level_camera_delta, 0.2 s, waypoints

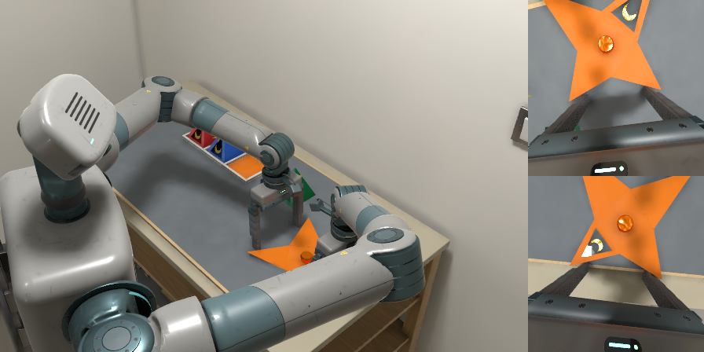R 189 1091 996, -4 100 4, 77 0 64, 128. L 52 1092 1160, 4 100 -4, -77 1 -64, 128. Base. Camera 1115, 1 61 79, 100 -2 0

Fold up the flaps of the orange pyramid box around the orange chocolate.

R464500502500500501500 L465500502500500500500 B500500500
